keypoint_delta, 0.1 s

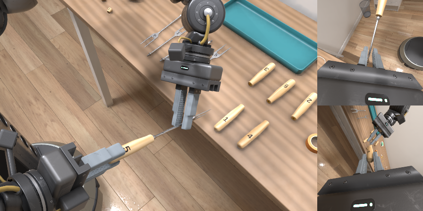R -97 439 189, 65 47 60, 44 -87 21, 19. L 19 519 295, -21 65 -73, -76 36 54, 14. Camera 664, -5 84 54, 100 5 0

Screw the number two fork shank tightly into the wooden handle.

R499500500516483498487516502 L512493490477508522476515517
